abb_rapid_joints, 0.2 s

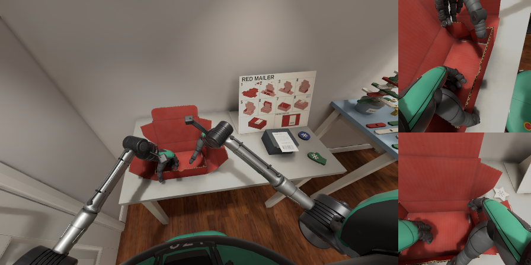R joints 19 25 -38 111 18 -81 78, 442 -49 96, -8 47 -88, 88 -39 -29, 96, tips 16 -22 118, 21 116 119, 4 116 119, -13 117 116, -28 113 96. L joints 15 19 -28 98 37 -82 -8, 395 76 28, -34 4 -94, -70 66 28, 71, tips 17 1 124, 21 -88 125, 4 -83 124, -12 -83 121, -27 -85 109. Torso joints 333. Base. Head -8 46. Camera 97 -12 607, 66 -10 -75, -14 -99 1
T_ROB_R: MoveAbsJ [18.8,24.8,-37.9,111.4,17.5,-81.1,78.5], vmax, fine, tool0;
T_ROB_R: g_MoveTo 96.0;
T_ROB_R: Set_thumb [15.5,-21.9,118.0];
T_ROB_R: Set_index [20.8,115.7,118.8];
T_ROB_R: Set_middle [4.5,115.7,119.5];
T_ROB_R: Set_ring [-12.7,117.2,115.6];
T_ROB_R: Set_little [-28.1,113.1,96.0];
T_ROB_L: MoveAbsJ [15.0,18.7,-28.3,98.4,36.6,-81.7,-7.9], vmax, fine, tool0;
T_ROB_L: g_MoveTo 70.9;
T_ROB_L: Set_thumb [17.2,0.6,124.1];
T_ROB_L: Set_index [20.9,-88.0,125.4];
T_ROB_L: Set_middle [4.4,-82.6,124.1];
T_ROB_L: Set_ring [-12.0,-83.1,120.6];
T_ROB_L: Set_little [-27.4,-84.6,109.1];
Set_torso [332.6];
Set_base [0.0,0.0,0.0];
Set_head [-8.0,46.0];

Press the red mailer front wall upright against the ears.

T_ROB_R: MoveAbsJ [17.0,23.9,-39.4,112.8,13.2,-82.1,82.1], vmax, fine, tool0;
T_ROB_R: Set_thumb [15.6,-22.1,117.9];
T_ROB_R: Set_index [21.0,116.4,118.2];
T_ROB_R: Set_middle [1.9,115.9,119.3];
T_ROB_R: Set_ring [-11.8,115.3,115.7];
T_ROB_R: Set_little [-28.1,113.3,95.9];
T_ROB_L: MoveAbsJ [15.5,18.4,-28.6,95.8,37.0,-82.3,-8.3], vmax, fine, tool0;
T_ROB_L: g_MoveTo 66.5;
T_ROB_L: Set_thumb [15.2,-6.4,124.1];
T_ROB_L: Set_index [20.9,-87.0,125.4];
T_ROB_L: Set_middle [4.3,-86.2,125.1];
T_ROB_L: Set_ring [-13.1,-82.8,121.8];
T_ROB_L: Set_little [-27.4,-84.7,109.3];
Set_base [0.1,-0.1,0.0];
